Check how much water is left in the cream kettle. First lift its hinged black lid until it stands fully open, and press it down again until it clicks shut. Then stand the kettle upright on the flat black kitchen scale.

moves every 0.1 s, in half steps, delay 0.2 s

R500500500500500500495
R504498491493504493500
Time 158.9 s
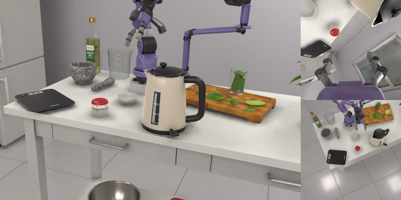C520 R480552556468573440548458423082

R508494479485512481485
R515492467477522467500
R522490456471528454487
R528490451469530444500
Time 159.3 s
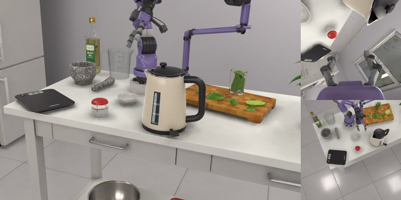C520 R481551552471572436538447424067

R530492455472532437490
R532498461477530434500
R534502467482528431500
R535504473487528428500
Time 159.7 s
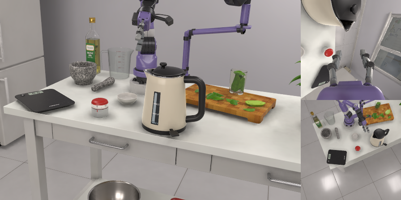C520 R487549542484567427491426434050

R534506479492528427500
R533508484499526427500
R533508489503526427500
R531508492507524429500
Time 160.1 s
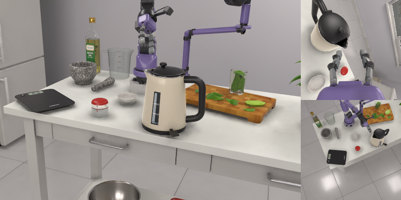C520 R495551536504564423440440447050

R528506496508522431500
R523504499510520441500
R517502501510514456500
R510500501507508474500
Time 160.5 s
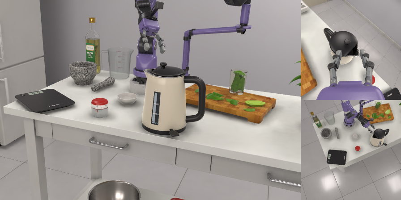C520 R501552535523561424410483460050

hold
R500500500499500498500
hold
R500502500500500500500
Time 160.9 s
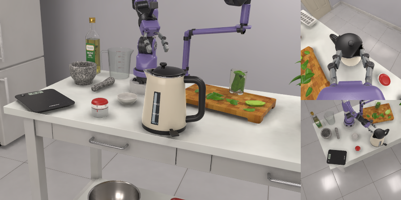C520 R503552535529560425407500464050

hold
R500500500
R502504492
R508512479
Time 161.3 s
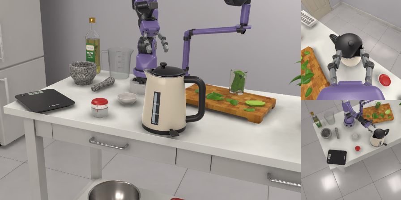C520 R503552535529559425407500464050

R514520470
R516526466
R515526467
R512524471500500500489
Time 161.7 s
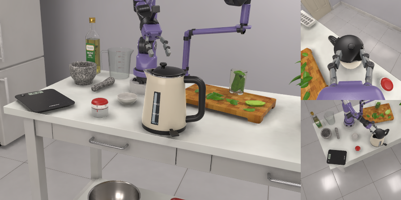C520 R505556530529560425407500464050

R508520476
R505516482500500500468
R504510491
hold
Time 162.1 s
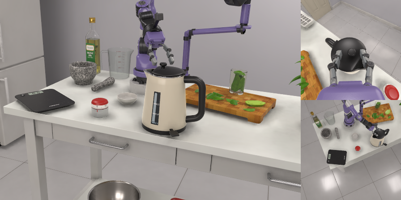C520 R508561524529560425407500464050

hold
hold
R504496500499498506500
R506490498499498513492
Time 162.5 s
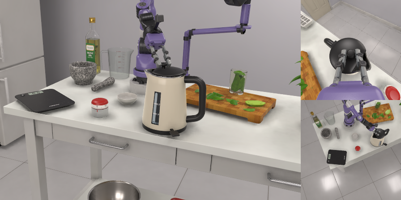C520 R508561523529560425407500464023

R508482497498496523500
R512476497498494530500
R517472494495490536500
R523468492495488544500
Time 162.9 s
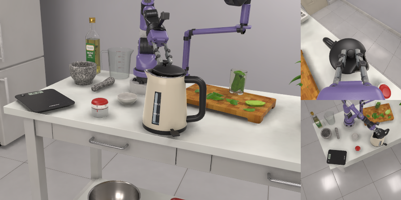C520 R509559523522563425408487462023

R532466491495484548500
R539468490496482550500
R542476488499480550500
R544482487499478550500
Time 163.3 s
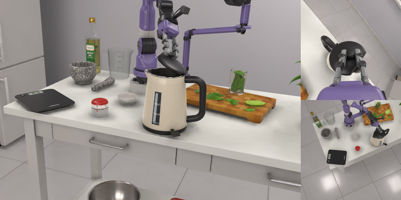C520 R515552521506565424423455455023

R545488486502478548500
R545496486504478547500
R537500488503482538500
R530504491504486528511
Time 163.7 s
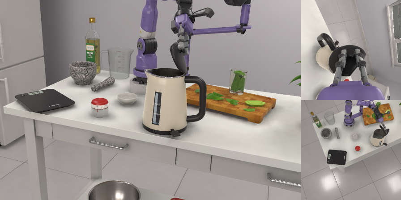C520 R525548519492565425453431445023

R517504494503492517500
hold
hold
hold
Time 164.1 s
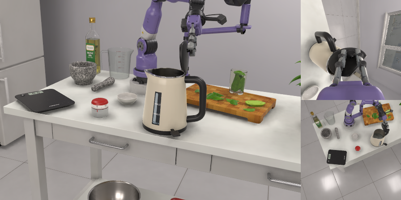C520 R530548517486565426472425440029

hold
R500500500500500500483
hold
hold
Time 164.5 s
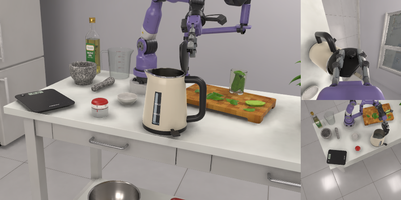C520 R530548517487565425472425440034

hold
hold
hold
R497502499500500496492
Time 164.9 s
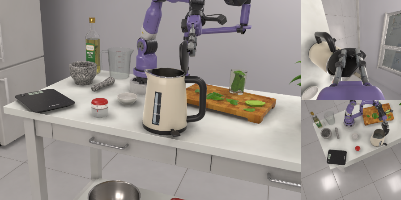C520 R530548517486565425472425440023

R486500504498506482500
R469500508497514469500
R458504512498520459500
R454510513498522452500
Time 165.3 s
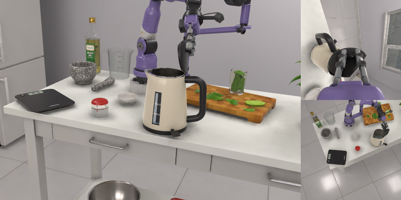C520 R528548517490565425463427442023

R452516514498522449500
R454522513502522447500
R458528512504520446500
R464532511505518447500
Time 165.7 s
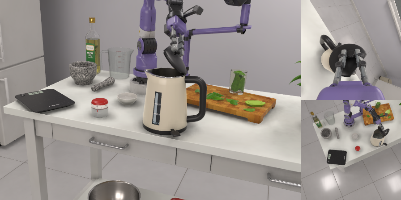C520 R518550520503565424430447452023

R470534509505516452500
R475534506505512456500
R482530505504508462500
R488524503502506470500
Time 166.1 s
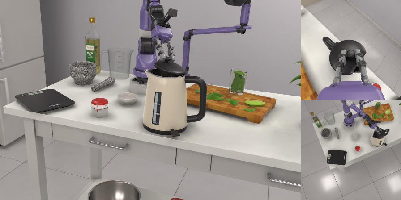C520 R510557522520563425410482461023

R494520502502504485500
R497520502
R498520501
R498522501
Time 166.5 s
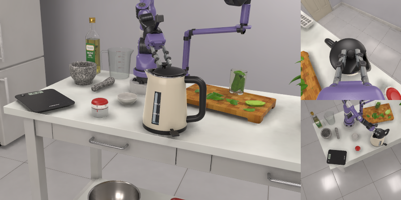C520 R508561523530558425407501463023

R498520501
hold
hold
R498512501505500504511
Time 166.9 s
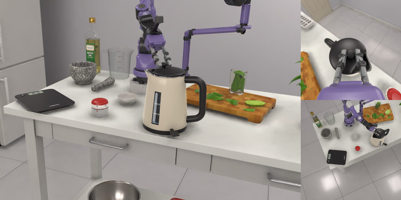C520 R508562523530558424407501464023

R498506501505500504527
R498504501
hold
hold
hold
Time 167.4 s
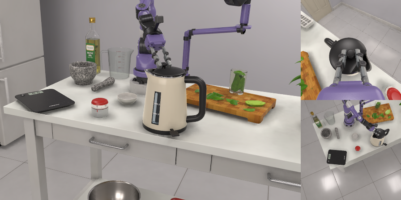C520 R508562523530559425407501464023

hold
R500496500
R499478503
R497456507
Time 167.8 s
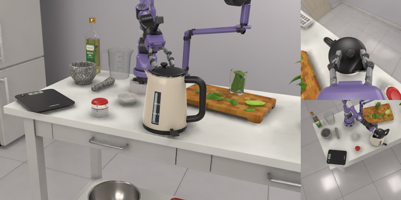C520 R508563523529560425407500464050

R493434500506512494500
R490424488514528484503
R493438471522544472503
R498460456530558462500
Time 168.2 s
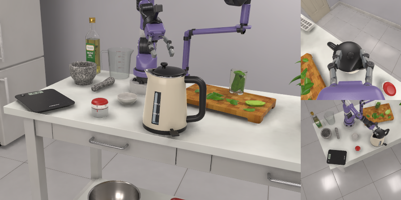C520 R507551523526561426405505470050

R508478452530564457500
R517488459527568457500
R526498467524568456500
R535508473524568456500
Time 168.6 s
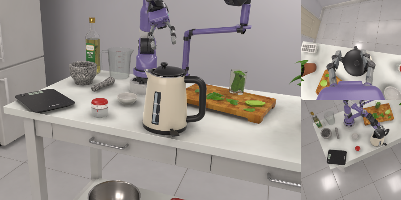C520 R507543514513572432408534517053

R542518480525568458500
R548524491526568460500
R555530501528568461500
R562538508529568463500
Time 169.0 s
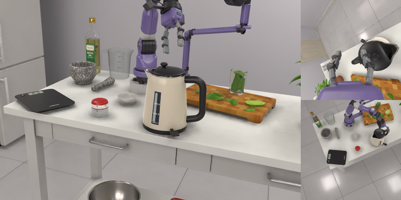C520 R516546509505582443445550567053

R566542518529568467500
R567542527530564472503
R557536526524552478500
R542526521518538484500
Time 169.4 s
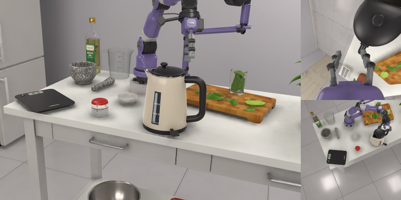C520 R530554512502592461501539592053

R522512512511520491500
R507502503503506498503
hold
hold
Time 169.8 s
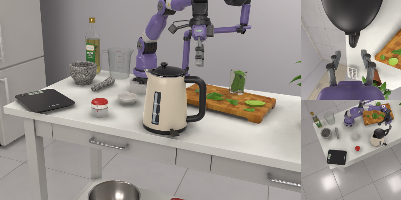C520 R537559516503596471527527592056

hold
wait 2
R495522496504500502500
R493546493509502506500
R489562490513506509500
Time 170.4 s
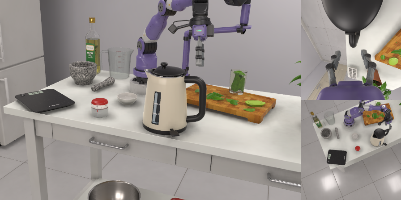C520 R537559516503596471527527592056

R488570489513506509500
R487570491511504510500
R489562493510502508500
R490552495507502507500
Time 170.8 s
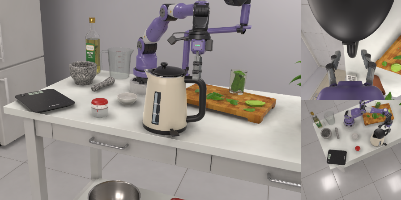C520 R535572514497598480529520594056

R492544495506502506489
R495532496503500505500
R496522498502500503460
R500512500501500502460
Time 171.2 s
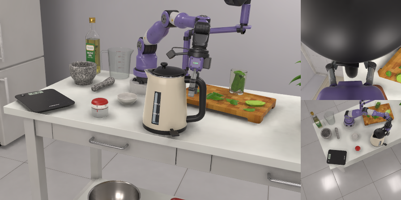C520 R533584513491599486529516594056

R500502500500500500460
R500498500500500500460
R500498500500500500474
hold
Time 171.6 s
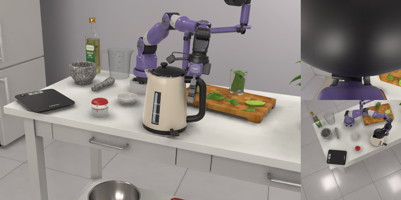C520 R532587512490599487529516595025

hold
hold
hold
R496492500
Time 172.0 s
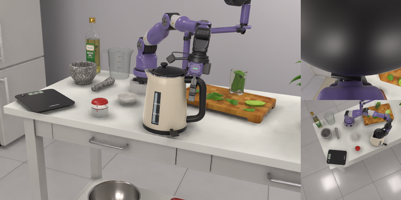C520 R532587512490599487529516595004

R489482502499498498500
R486470504497496499500
R483464506
R482462509498496501500
